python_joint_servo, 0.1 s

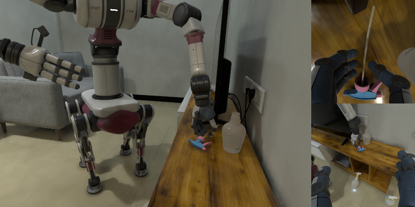R joints 133 51 17 96 37 -49 -58, 587 -234 328, 21 90 -39, 98 -22 3, 126, tips 0 -75 145, 23 74 147, 0 74 147, -23 74 147. L joints 102 3 12 57 -52 -32 -126, 636 266 35, 1 23 -97, 97 23 6, 19, tips 0 19 145, 23 -20 146, 0 -18 147, -23 -19 146. Torso joints 97. Camera 1196 -312 404, -83 47 -28, 49 87 0
right.servo_j([2.315, 0.891, 0.295, 1.670, 0.652, -0.855, -1.013])
right.gripper.move(0.126)
right.move_thumb(0.000, -0.075, 0.145)
right.move_index(0.023, 0.074, 0.147)
right.move_middle(0.000, 0.074, 0.147)
right.move_ring(-0.023, 0.074, 0.147)
left.servo_j([1.775, 0.059, 0.217, 0.989, -0.903, -0.561, -2.193])
left.gripper.move(0.019)
left.move_thumb(0.000, 0.019, 0.145)
left.move_index(0.023, -0.020, 0.146)
left.move_middle(0.000, -0.018, 0.147)
left.move_ring(-0.023, -0.019, 0.146)
torso.move(0.097)

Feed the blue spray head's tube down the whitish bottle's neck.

left.servo_j([1.773, 0.060, 0.219, 0.983, -0.902, -0.563, -2.198])
left.gripper.move(0.015)
left.move_thumb(0.000, 0.015, 0.144)
left.move_index(0.023, -0.018, 0.146)
left.move_middle(0.000, -0.015, 0.146)
left.move_ring(-0.023, -0.018, 0.146)
